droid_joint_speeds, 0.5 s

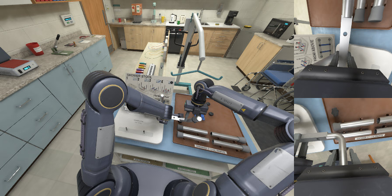R joints 34 43 66 94 134 -94 50, 425 -187 203, -24 2 -97, -10 -99 0, 41. L joints -41 40 -3 109 113 -31 -3, 473 -36 140, 52 -6 -85, -85 7 -52, 24. Torso joints 512. Base. Camera 53 13 727, 69 12 -71, 18 -98 0

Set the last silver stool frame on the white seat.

[-0.04, -0.04, 0.02, -0.10, 0.05, -0.10, -0.03, 0.59, 0.00, 0.00, 0.00, 0.00, 0.00, 0.00, 0.00, 1.00, 0.000, 0.000, 0.000, 0.000]
